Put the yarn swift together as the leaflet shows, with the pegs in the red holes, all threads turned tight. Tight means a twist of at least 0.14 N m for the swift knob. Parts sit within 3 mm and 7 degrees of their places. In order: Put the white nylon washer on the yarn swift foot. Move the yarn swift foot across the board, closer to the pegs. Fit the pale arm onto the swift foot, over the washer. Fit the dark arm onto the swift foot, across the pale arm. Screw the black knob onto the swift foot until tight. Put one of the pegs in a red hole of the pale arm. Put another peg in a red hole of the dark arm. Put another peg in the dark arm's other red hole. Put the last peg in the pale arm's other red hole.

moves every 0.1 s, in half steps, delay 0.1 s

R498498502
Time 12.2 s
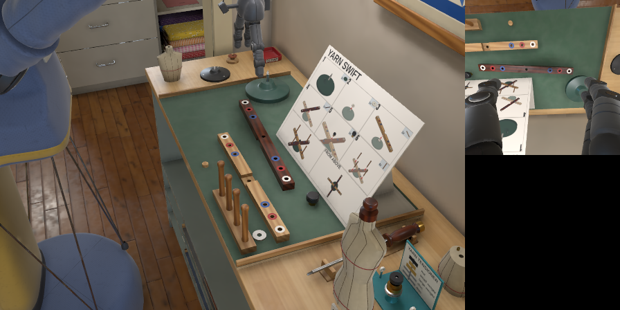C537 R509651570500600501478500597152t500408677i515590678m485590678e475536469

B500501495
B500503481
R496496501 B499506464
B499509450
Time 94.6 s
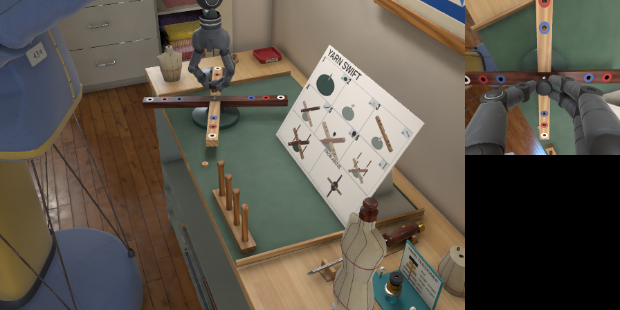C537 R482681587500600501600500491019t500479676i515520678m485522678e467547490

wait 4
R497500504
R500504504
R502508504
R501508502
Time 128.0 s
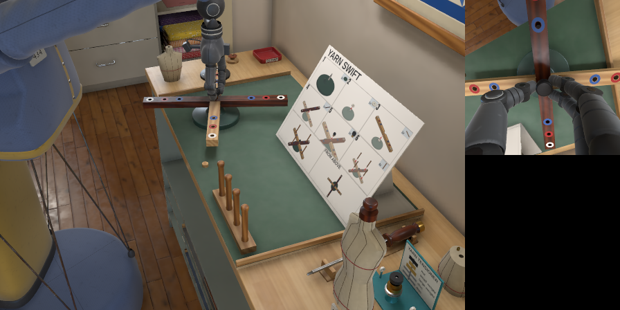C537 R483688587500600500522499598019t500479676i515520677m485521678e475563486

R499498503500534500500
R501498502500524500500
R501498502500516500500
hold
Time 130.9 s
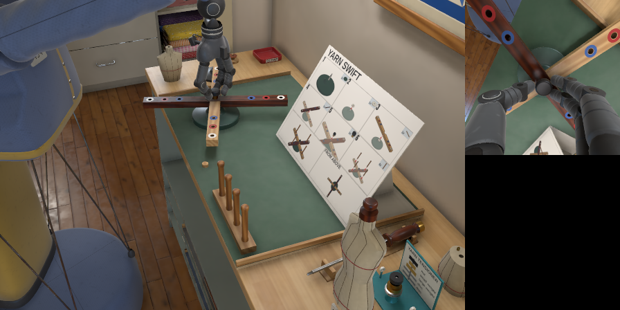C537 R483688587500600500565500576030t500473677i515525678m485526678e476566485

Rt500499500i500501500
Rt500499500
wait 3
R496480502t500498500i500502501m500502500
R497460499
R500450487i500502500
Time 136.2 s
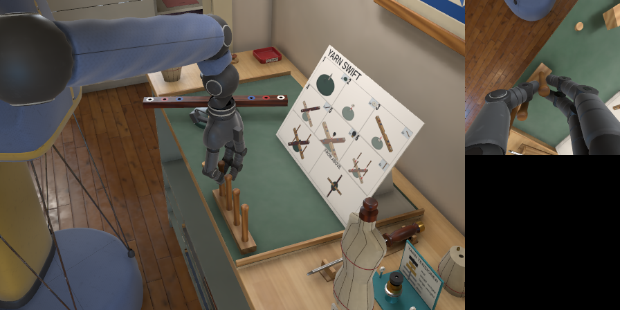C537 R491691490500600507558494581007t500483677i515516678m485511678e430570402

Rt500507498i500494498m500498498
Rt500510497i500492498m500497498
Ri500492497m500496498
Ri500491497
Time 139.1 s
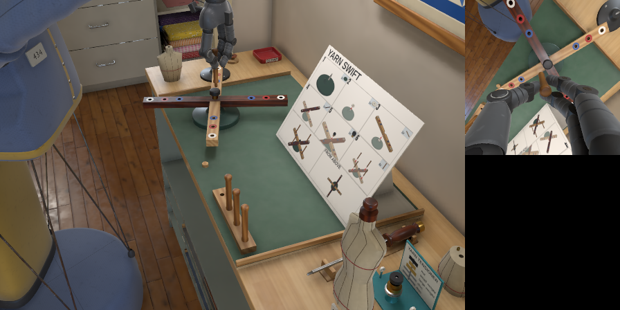C537 R486659583500600504558497581001t500487676i515515678m485505676e462544474

R494496624508500498500e525516588
R496496623508500498500e521516587
R495498613508498498500e516516581
R496500597506500499500e512516569
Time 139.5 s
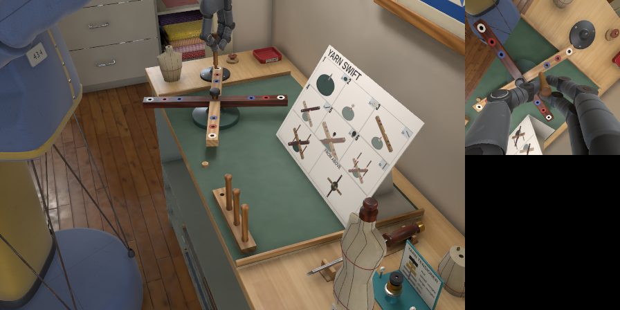C537 R485659609500600509558493581001t500487676i515515678m485505676e467546495

R497508574506500499500e513520551
R498520552
R497530526
R498532510
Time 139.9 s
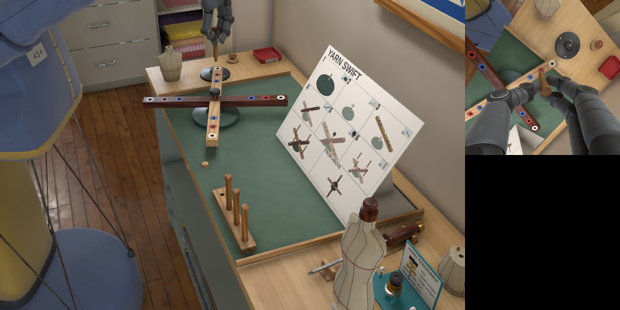C537 R485662624500599511558491581001t500487676i515515678m485505676e469550508

R499520503
R498508501
hold
hold
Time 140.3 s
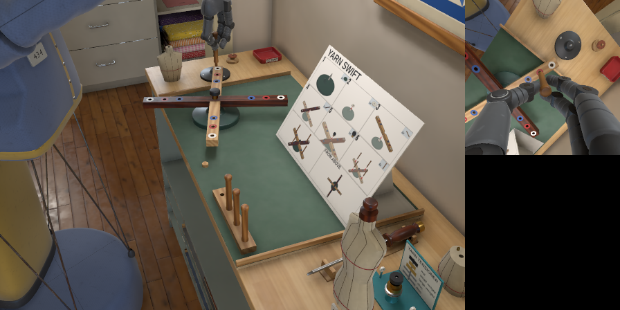C537 R485666624500599512558490581001t500487676i515515678m485505676e471553509

hold
hold
R498498501
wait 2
R499512503497500499500
R499524503495500498500
R499526503495500498500
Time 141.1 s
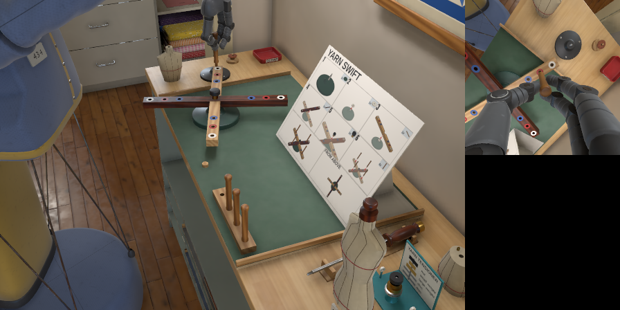C537 R485667624500599512558490581001t500487676i515515678m485505676e472553510

R499520503e503508512
R498514501e503506505
R498510501
R498510501t500505498i500489496
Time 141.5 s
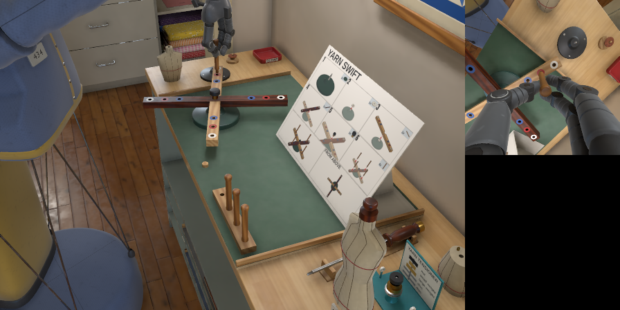C537 R485673624501600509558492581001t500487676i515515678m485505676e472555513

R498508501
R498506501
hold
hold
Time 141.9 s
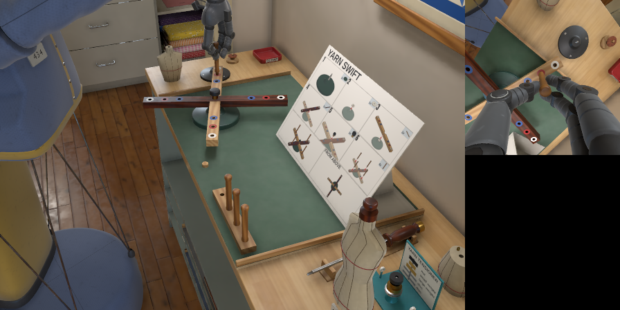C537 R485675624501600509558492581001t500487676i515515678m485505676e473556513

hold
hold
R496502502
R497508504
R499510503
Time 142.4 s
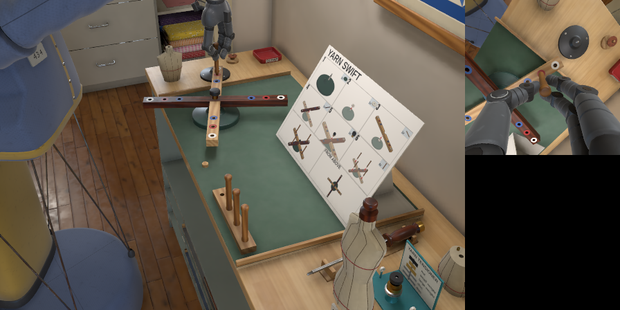C537 R485675624501600509558492581001t500486676i515515678m485505676e473557513

R498508501
R498504501
hold
hold
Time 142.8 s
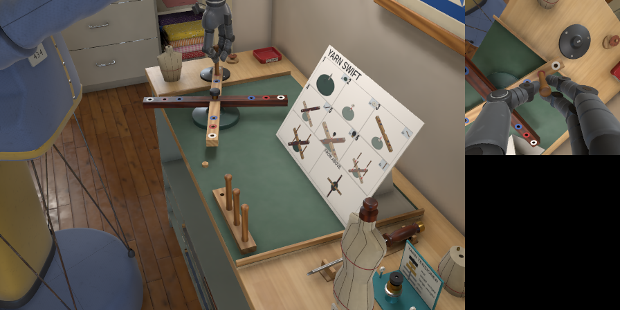C537 R485677624501600509558492581001t500486676i515515678m485505676e474558513

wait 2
Rt500503499i500495498
Rt500499500i500499500
Rt500498500i500502500m500502500
Rt500497500i500503500m500503500
Rt500497500i500504500m500505501
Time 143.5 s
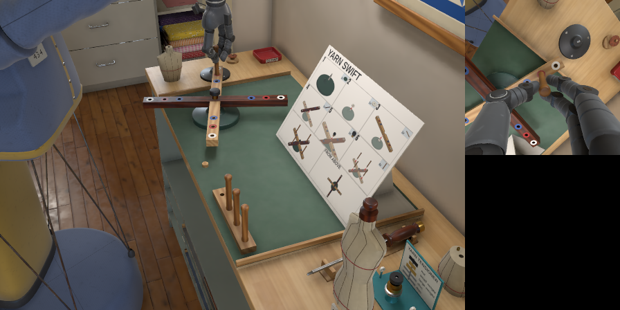C537 R485677624501600509558492581003t500485677i515516679m485505675e474558513

Rt500497500i500504500
Ri500501500m500507501
Rt500498500m500508501
Rm500507501
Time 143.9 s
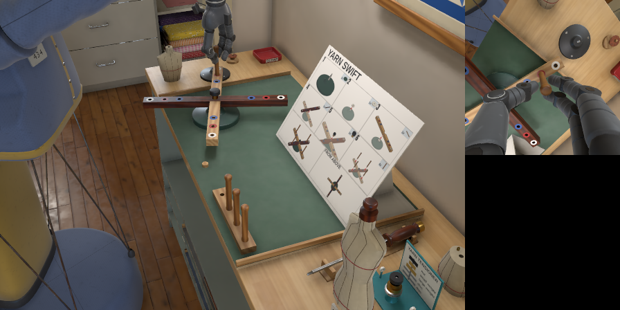C537 R485677624501600509558492581012t500481677i515520679m485512676e474558513

Rm500505501
hold
Rm500502501
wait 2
R496480502t500493500i500507499m500507500
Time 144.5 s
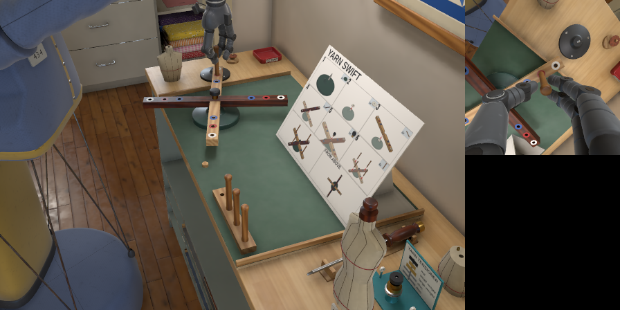C537 R485677624501600509558492581016t500480677i515519679m485518678e474558513

R496460502m500507500
R498446501i500506500e485470496
R500440500e482466495
R499436498e483466492
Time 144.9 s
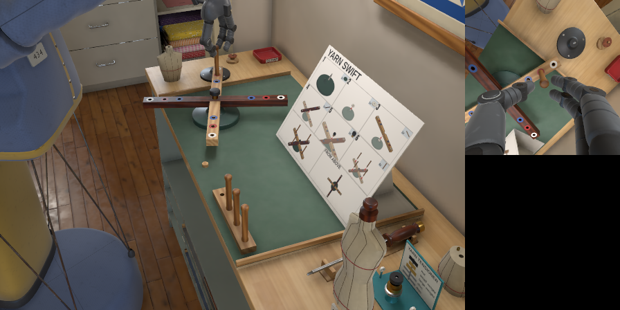C537 R485669624501600509558492581029t500474677i515525678m485525678e472554512

R499440494e483470488
R501458473498500501500e487478473
R502476448t500501500i500499500e492486455
R505492421496500502500t500504499i500497499m500497499e496492434
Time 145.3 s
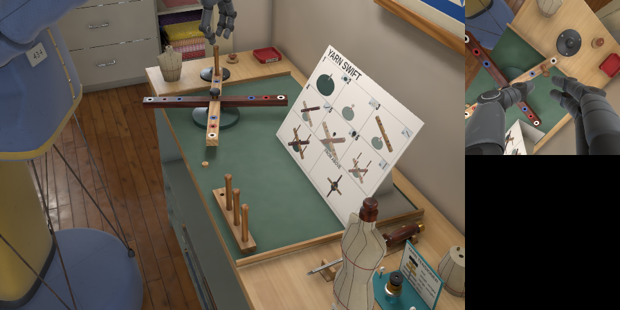C537 R485658621501600509558492581029t500473677i515526678m485525678e468547509

R507504395496498500500t500501500i500499500m500499500e496498416
R508508384496498500500t500503499i500497499m500497499e493500404
R505508383496498500500t500499500i500499500m500500501e488500404
R505510383494500501500e485502406
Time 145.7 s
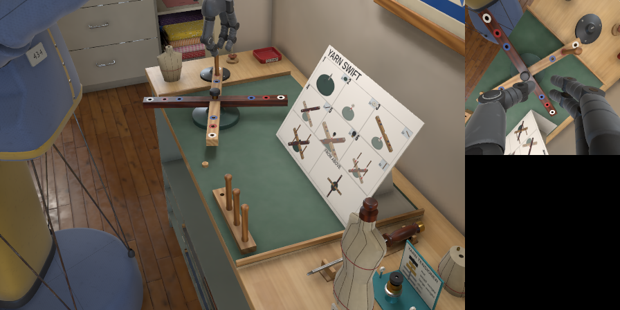C537 R487659597501600507557494582025t500476676i515524678m485523678e466545490

R506510380494500501500t500499501e480502405
R508510379495498503500e476504405
R508508379e473506404
R507508382496500500500e470508406
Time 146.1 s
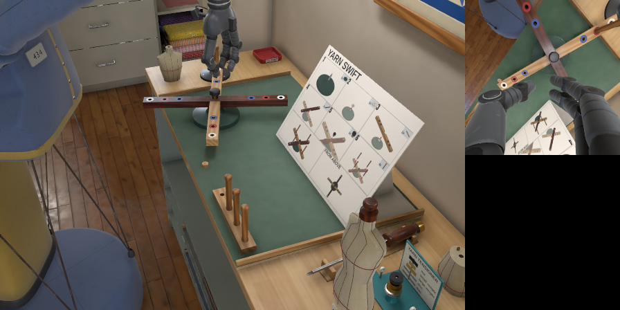C537 R489662569500600504556497583026t500475677i515523678m485524679e461545468

R508508379496498500500e465510406
R507510382e461512408
R507508382e458516405
R508510379e453520403
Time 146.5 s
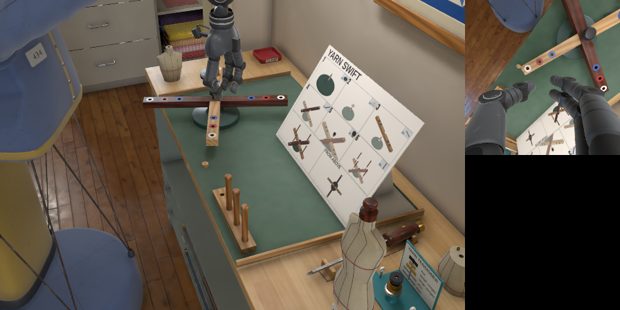C537 R491664543500600503555498583026t500475677i515523678m485524679e453547446

R507510378500498500500e448524403
R507508382e445524406
R506508380500500500500e441524411
R506508380502500499500e438528414
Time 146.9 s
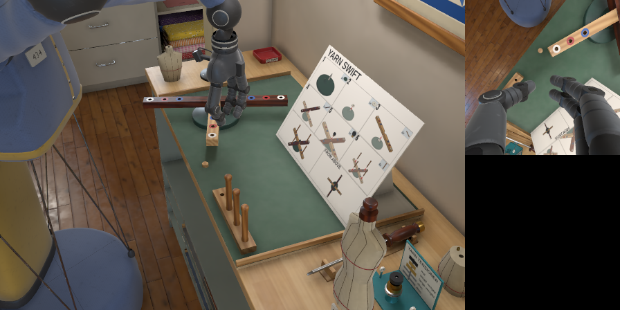C537 R493667515500600504555497584026t500475677i515523678m485524679e441552424

R507508382502498499500e438532419
R507508387e440530429
R506508394500500500500e445530438
R505506416500500500500e458526453
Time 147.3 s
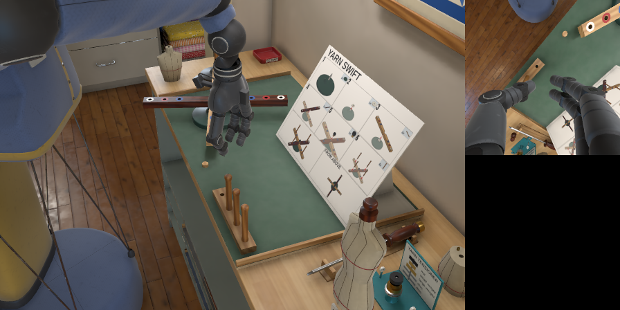C537 R495669489500600506554495584026t500475677i515523678m485524679e427558406

R503510439e471522467
R502520466e489520481
R500526487e499518489
R499518498500500500500e503512497
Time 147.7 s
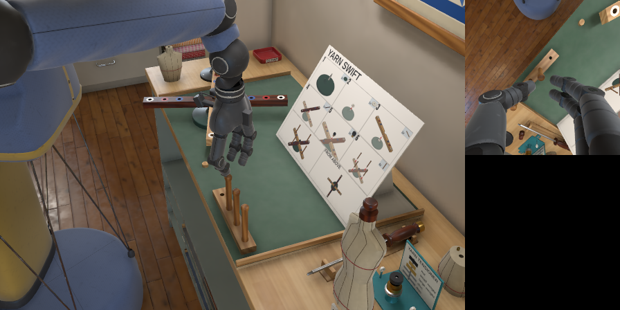C537 R496672477500600507554494584026t500475677i515523678m485524679e420563398

R499506503
hold
hold
hold
hold
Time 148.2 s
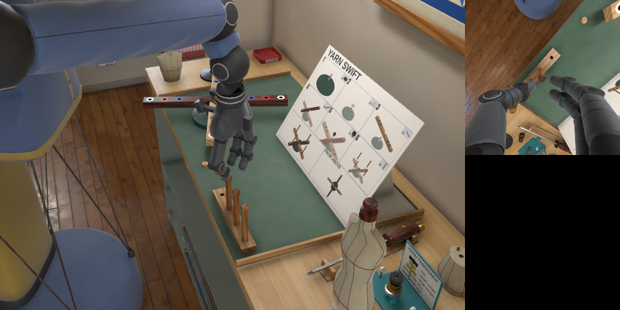C537 R496675477500600507554494584026t500475677i515523678m485524679e420564398

R496518502
R495540503
R496556502
R498558501t500504500i500496501m500496500
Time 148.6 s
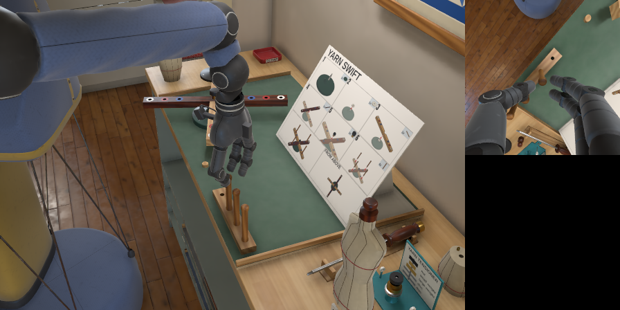C537 R495681477500600507554494584026t500475677i515523678m485524679e421566398

R498546501t500503499i500499500m500497499e512524497
R496526502t500503500i500497500m500496500
R497510504t500503499i500498499m500497499
Rt500505499i500496499m500495499
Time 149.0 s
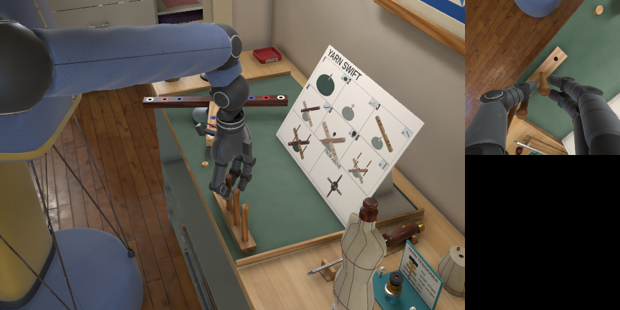C537 R495690477500600507554495584020t500478676i515521678m485521678e424571397

Rt500501500i500499500m500499500
hold
Rt500502501i500497501m500497501
Rt500504500i500496500m500495500
Ri500495500
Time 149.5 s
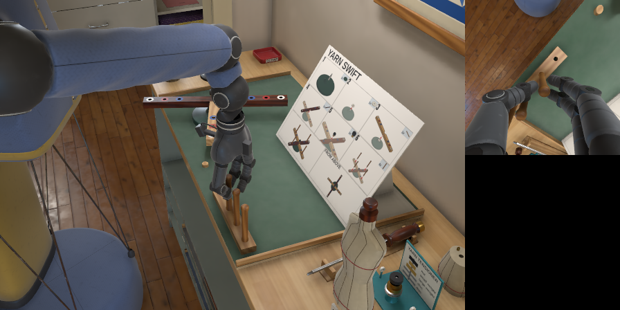C537 R495691477500600507554494584014t500481677i515518678m485517678e424571397

Rt500505500i500495500m500494500
Rt500504500i500495500m500495500
Rt500499500i500500499m500495500
Rt500501500i500498499m500499500
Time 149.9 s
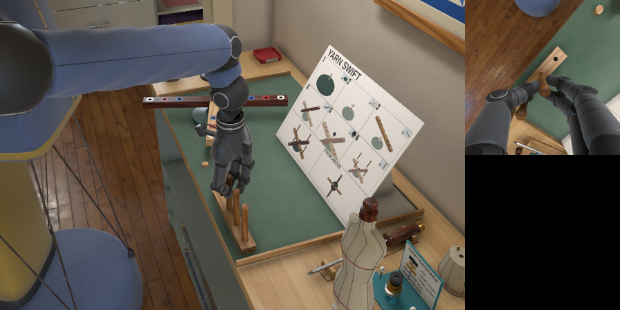C537 R495691477500600507554494584005t500485677i515515679m485511678e424571397

Rt500505498i500495498m500498499
Rt500508497i500493498m500497498
Rt500509496i500492497m500495497
Rt500508497i500491497m500496498
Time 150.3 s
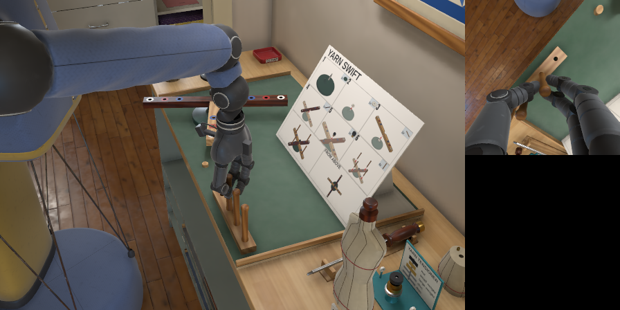C537 R495691477500600507554494584003t500486676i515515678m485508677e424571397

hold
hold
hold
R498478501
R497456504
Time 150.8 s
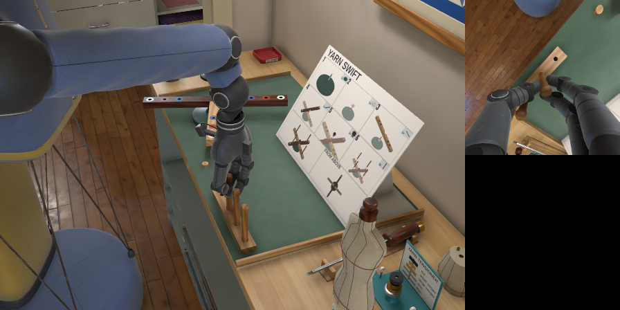C537 R495691477500600507554494584001t500487676i515515679m485505675e424571397

R492442512
R489440523497500499500e494468511
R478452548e506466522
R468468572496498502500
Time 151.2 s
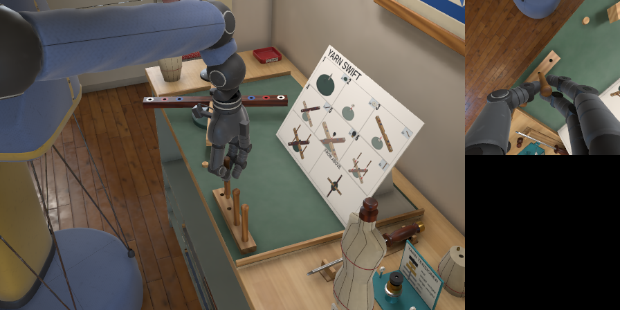C537 R494679480501600506554494584001t500487676i515515679m485505675e422566398

R460476594496498502500
R451478609496500500500e543470550
R447478613e543464559
R448478612498500501500
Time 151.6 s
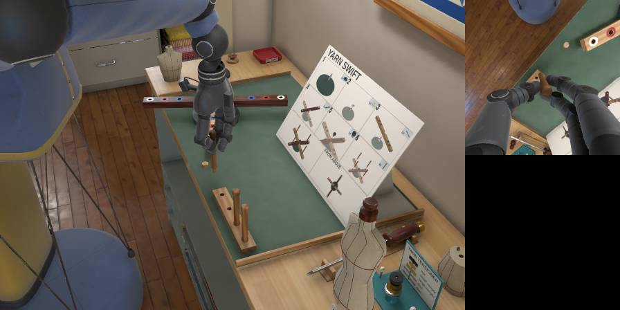C537 R486674498501600503553497585001t500487676i515515679m485505675e429558408

R448478610
R449478612e545474572
R450478611501500502500e543472573
R449478614e543476573
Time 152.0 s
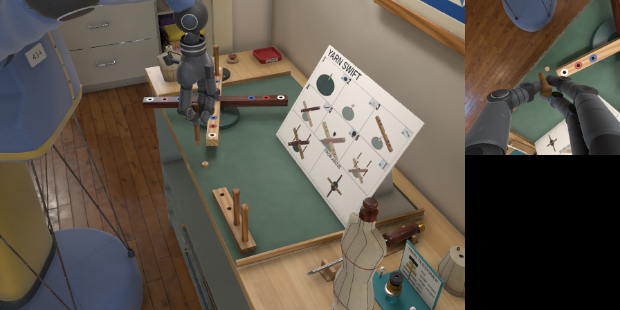C537 R474670525501600501553498585001t500487676i515515679m485505675e440550424

R449478614504500500500e538480573
R449478612505500502500e535482570
R449478610507500501500e533486571
R450478611507500501500e532490569
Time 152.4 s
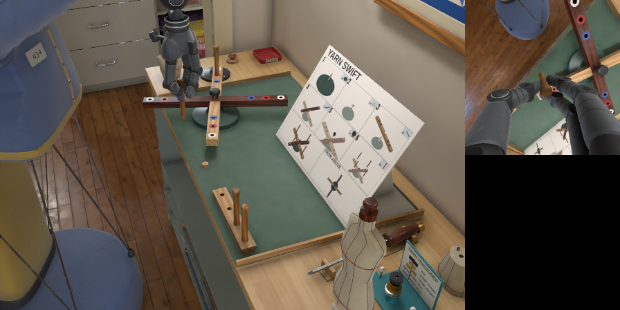C537 R462665549500600503553497584001t500487676i515515679m485505675e449544443

R450478611508500503500e528492571
R449480610508500503500e527492571
R454480601510500502500e521494565
R462484588
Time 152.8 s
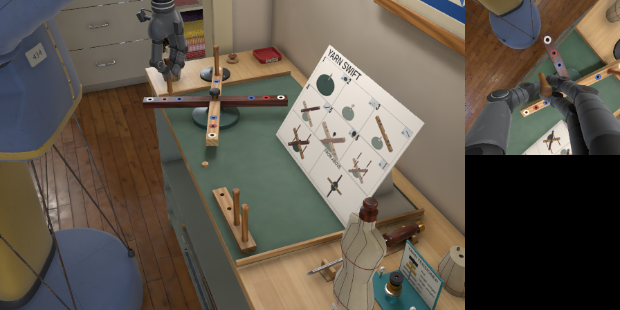C537 R452661573499600507553494584001t500487676i515515679m485505675e455540461

R471496566507500501500
R479512545
R489526523
R496532511
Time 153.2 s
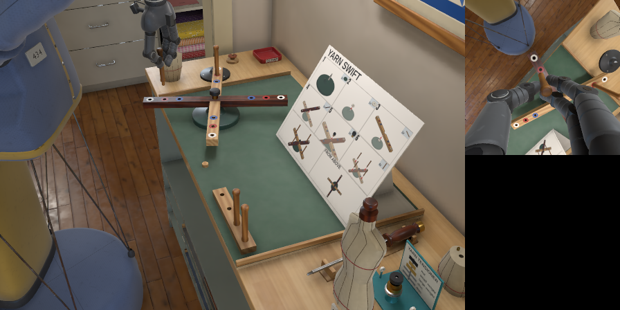C537 R446662586499599511553492584001t500487676i515515679m485505675e459540474

R498522505
R499506503
R498498501
hold
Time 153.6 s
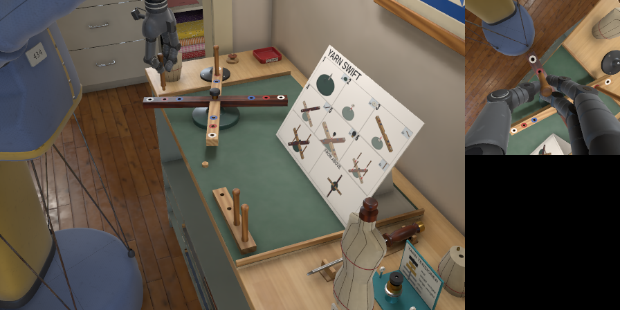C537 R446666586499599511554491584001t500487676i515515679m485505675e462543476

hold
hold
hold
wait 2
R496512502e504506500
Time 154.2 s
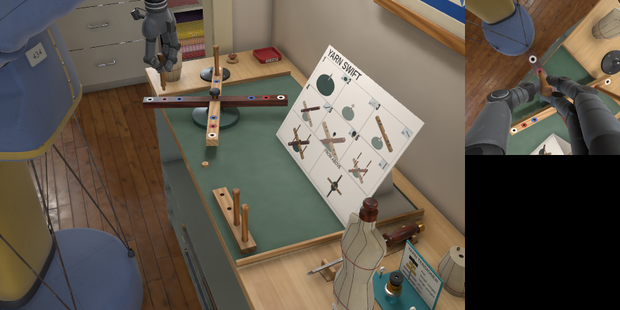C537 R446666586499599511554491584001t500487676i515515679m485505675e462543475

R496526502e511514504
R497528504e514520502
R497524504e513520500
R496516502t500505498i500490496e508514498
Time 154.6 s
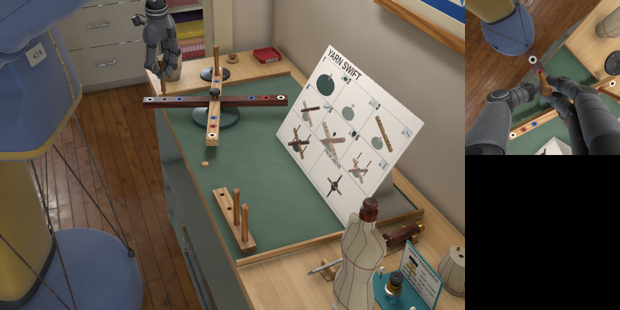C537 R446671586499599511554491584001t500487676i515515679m485505675e464545477

R496510502e505510497
R496508502e505508497
R499508503
R499506503
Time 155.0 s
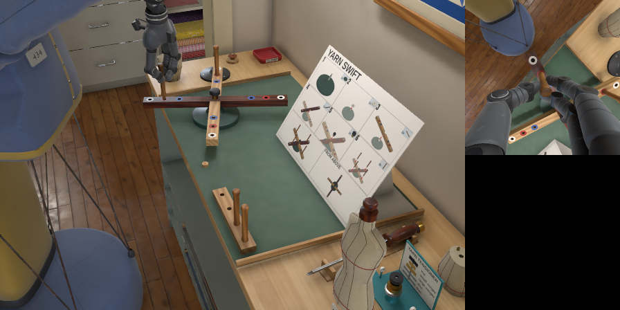C537 R446674586499599511554491584001t500487676i515515678m485505675e465547478

hold
R498500501
hold
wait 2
R497504504
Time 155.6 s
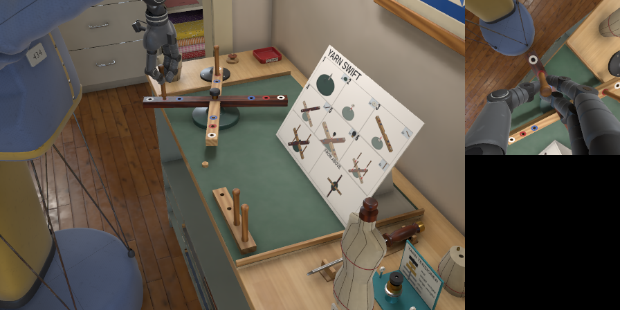C537 R446675586499599511554491584001t500487676i515515678m485505675e466548478

R497508504
R499508503
R498508501
hold
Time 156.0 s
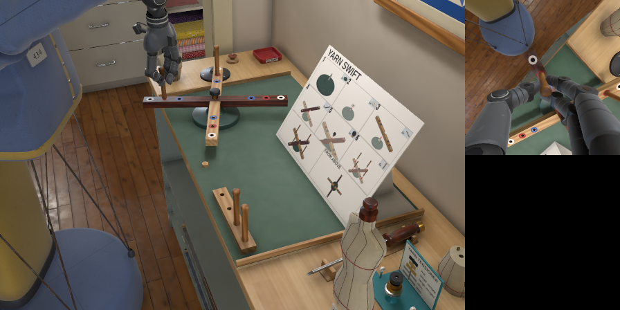C537 R446677586499599511554491584001t500487676i515515678m485505675e466549479

hold
R499498503
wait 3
Rt500503499i500495498
Rt500501500i500499500
